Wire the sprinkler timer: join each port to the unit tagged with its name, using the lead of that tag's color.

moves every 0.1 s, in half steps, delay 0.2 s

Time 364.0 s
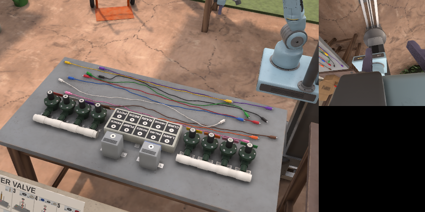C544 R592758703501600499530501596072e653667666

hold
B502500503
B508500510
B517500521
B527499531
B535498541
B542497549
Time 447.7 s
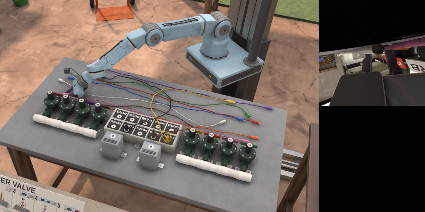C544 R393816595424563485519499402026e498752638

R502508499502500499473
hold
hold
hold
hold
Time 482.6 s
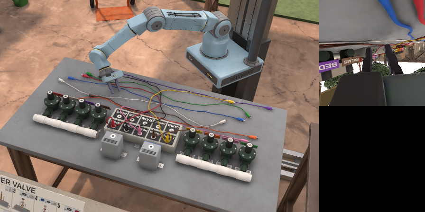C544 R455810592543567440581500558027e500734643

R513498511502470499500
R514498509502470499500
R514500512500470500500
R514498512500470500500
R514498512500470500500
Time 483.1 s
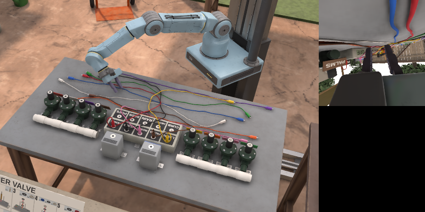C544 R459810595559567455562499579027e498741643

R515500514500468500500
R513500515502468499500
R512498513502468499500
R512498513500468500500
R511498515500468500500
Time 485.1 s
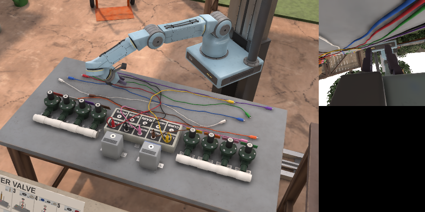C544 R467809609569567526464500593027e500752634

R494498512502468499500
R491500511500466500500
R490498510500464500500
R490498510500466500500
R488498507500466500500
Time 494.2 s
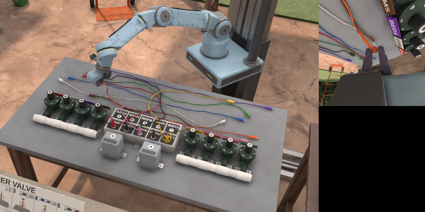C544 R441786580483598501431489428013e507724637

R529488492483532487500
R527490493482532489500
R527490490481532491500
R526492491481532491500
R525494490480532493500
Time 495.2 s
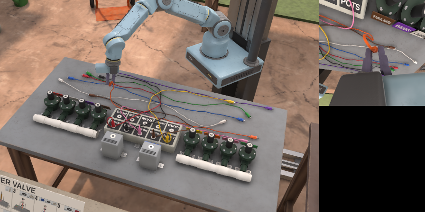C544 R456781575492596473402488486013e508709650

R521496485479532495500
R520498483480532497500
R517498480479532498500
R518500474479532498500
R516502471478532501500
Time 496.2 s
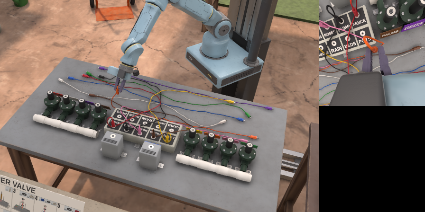C544 R464782559468580450412496548013e520699643

R508548437488520507500
R507550448494514505500
R506542464
R503526483498502501500
hold
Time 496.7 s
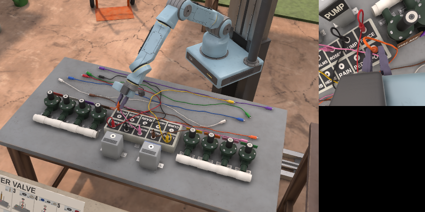C544 R466794545456574449422496562013e530707621

hold
hold
R502502499
R502508499
R502512499
R503512500
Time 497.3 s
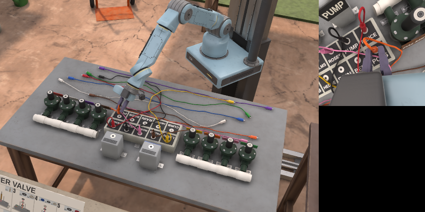C544 R466796545456574449422497562013e530708620

R503510500
R500512500
R498512501
R500512500
R500512500
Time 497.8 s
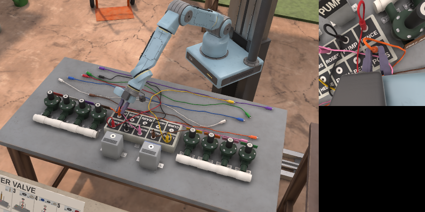C544 R466799544456574449422497562013e530710619

R500516500
R500518500
R500520500
R500524500
R502524499
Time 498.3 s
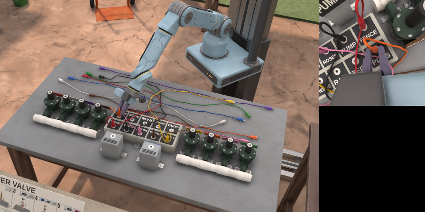C544 R466801545455573449422496562013e530711618

R502528499
R502532499
R502536499
R502540499
R499502498503500498500
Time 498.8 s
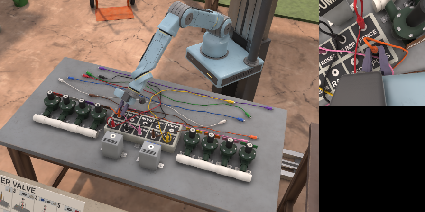C544 R466801545454572448422496562014e531712617

R500496500
hold
hold
hold
hold
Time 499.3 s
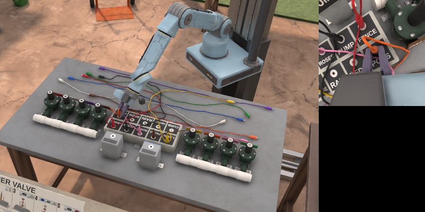C544 R466803545455573449422496562013e530712617

R503498500500500497500
R503502500
R503504500
hold
hold
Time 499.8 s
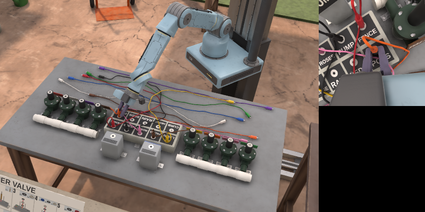C544 R466803545456574449422497562013e529712618

R504504499502500499513
hold
hold
R500502503500500500500
hold
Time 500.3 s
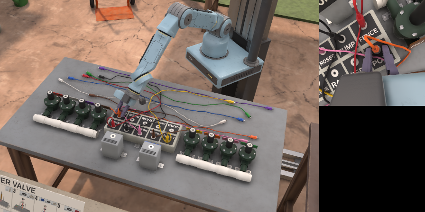C544 R467803544456574449422496562027e530712617

hold
hold
R509480506502500499500
R521456512502502496500
R526434518505502494500
R529426519511504487500
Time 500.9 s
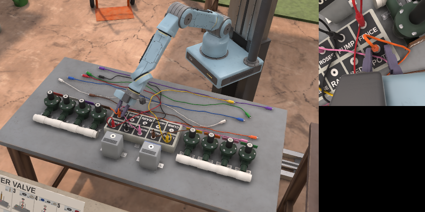C544 R468800545456575450422496562027e532708619

R545438514517506480500
R570458504523506473500
R586478496524506472500
R592490494524508472500
R599498492524508472500
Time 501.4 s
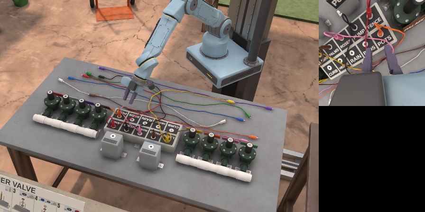C544 R481785548468587463425500566027e538697624

R600502491526508471500
R600504491523508471500
R605506491523508471500
R605508491524506472500
R603508489524506472500
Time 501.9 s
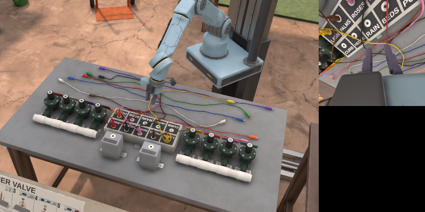C544 R508784547491598485431505572027e546697618

R602510490524508472500
R605510491523508471500
R605512491523508471500
R603514492526506471500
R601518493524506472500
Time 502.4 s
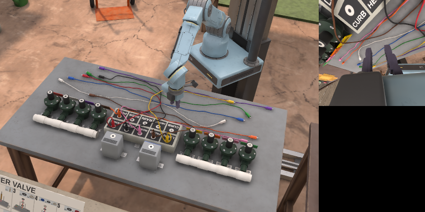C544 R536786544517598507437505577027e552703610

R600522494523508471500
R599526497523508471500
R596532499524508472500
R592542504524508472500
R582550507520506473500
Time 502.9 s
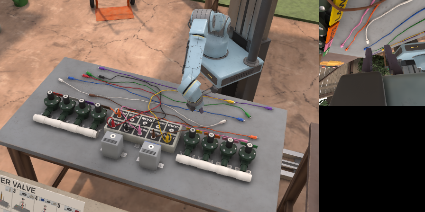C544 R564792542543586526444503583027e556714600

R561552510516504478500
R537542510512504486500
R518524507
hold
hold
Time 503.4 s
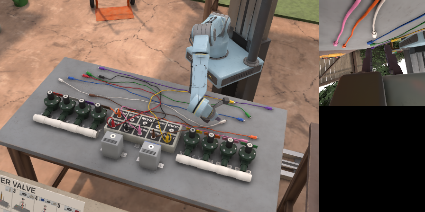C544 R580803544560572536448500586027e556724595

hold
hold
hold
R509508506502504496500
R519518513502510493500
R529526519504512492500
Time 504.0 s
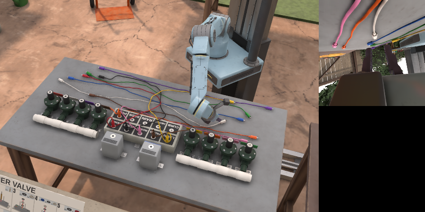C544 R582804545561571536449500586027e556724595

R530530520504512492500
R521534515
R509532506
R504526502
R501520502
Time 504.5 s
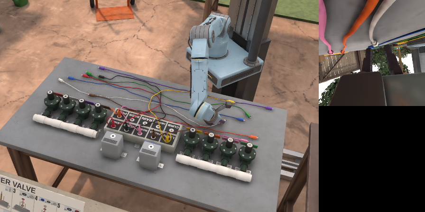C544 R587812549567567533456500590027e555726595

R500510500
hold
hold
R500506500500500500490
R500506500500500500490
R500506500500500500490
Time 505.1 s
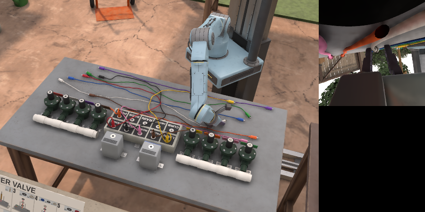C544 R588815549567566533456500590027e555728594

R500506500498500501482
hold
R500506497
hold
hold
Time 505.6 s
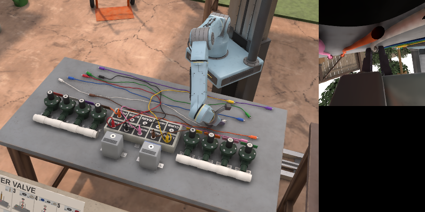C544 R587815550567566533456500590014e555727594

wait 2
R520492490
R541478482
R563470478
R577474476
R590480471
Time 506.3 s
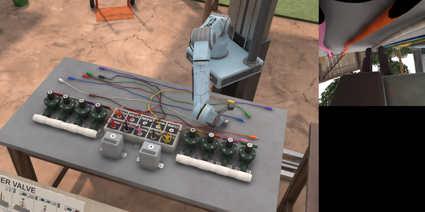C544 R593812547567567533456500590013e560726593

R595486468
R597488466
R597488466
R589478472496500501500
R569468479492498503500
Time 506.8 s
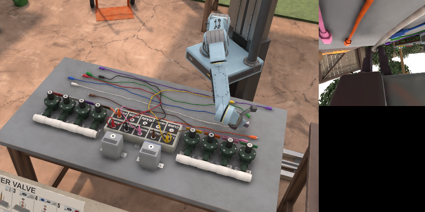C544 R618807539567567533456500590013e576728588

R526456491489494505500
R485454506484490509500
R453458517479486513500
R439466525476484515500
R431472528476482518500
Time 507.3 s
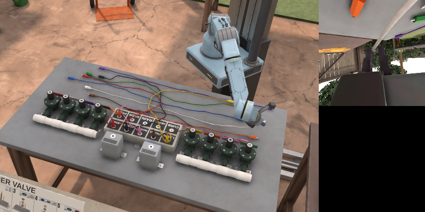C544 R627797536561574529451506587013e581718592

R427476529476482518500
R425476530475482516500
R421476531473482517500
R424478531473482517500
R427480529471482518500e476446552
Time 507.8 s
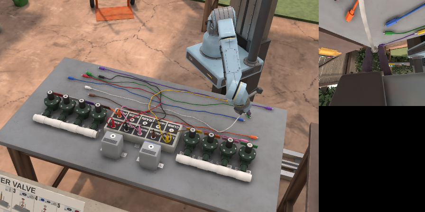C544 R607790544545588518435518574013e575700605

R430482526471482518500
R435482523474482519500
R438484520474482519500
R440484519473482517500
R441486518473482517500
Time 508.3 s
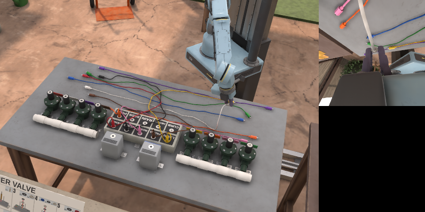C544 R588785551527596500420522556013e570686619

R447488516473482517500
R447488516471482518500
R448488513471482518500
R449490508473482517500
R450492502473482517500
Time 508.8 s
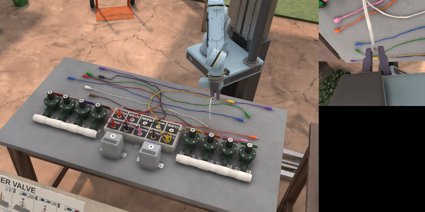C544 R573781556513596477409520535013e567678631

R442494495471482518500
R438498486471482518500
R432502471473482517500
R424506457473482517500
R422512441476484515500
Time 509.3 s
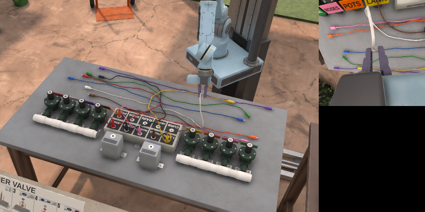C544 R558780555503589454402511514013e559678636

R425518428479488513500
R427526424483490510500
R436532430486492508500
R444540440489494505500
R449548448492496506500
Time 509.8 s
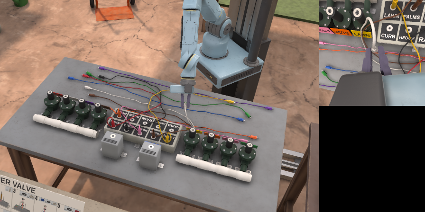C544 R537785537500578438400500500013e542691628

R462546461495498504500
R476542473
R488524487
R498508497
hold
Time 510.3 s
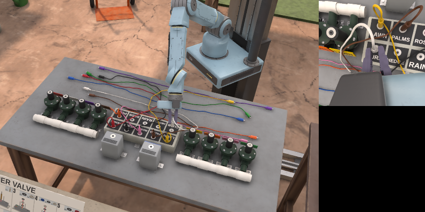C544 R526796526499575434400497497013e533704621

R500500500500500500500
hold
R502502499
R505508496
R505512496
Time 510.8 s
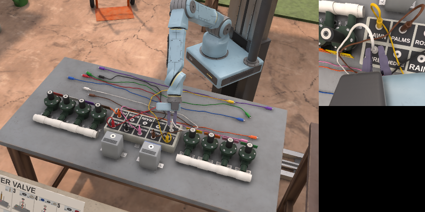C544 R526796526499575433400497497013e533704621

R502512499
R498510501
R498512501
R500514500
R500518500
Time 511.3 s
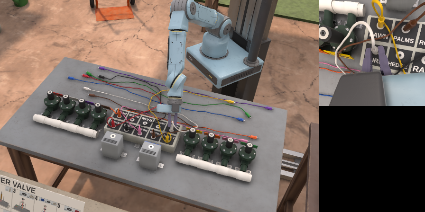C544 R527798525499574433400496498013e534706620

R500524500
R500528500
R500534500
R498538501
R497502500503500498500
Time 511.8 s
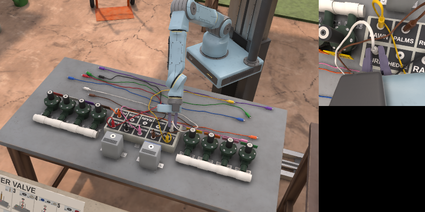C544 R527799525498573431400495498014e534706619

hold
hold
hold
hold
hold
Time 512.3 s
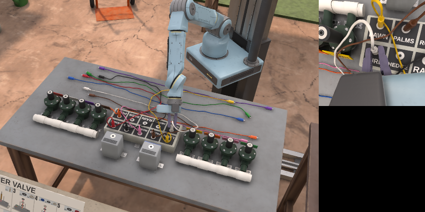C544 R527799525499574433400496497013e533706620

R501498502503500500500
R500498500
R499496496
R499500491
R499502488
R498506494
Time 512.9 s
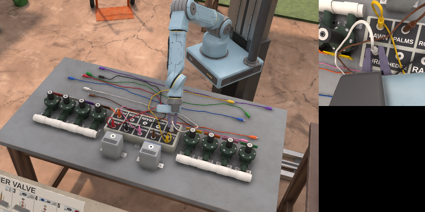C544 R527798524499575433400496497013e534706619

R499508498
R500510500
R500516500
R500520500
R500526500
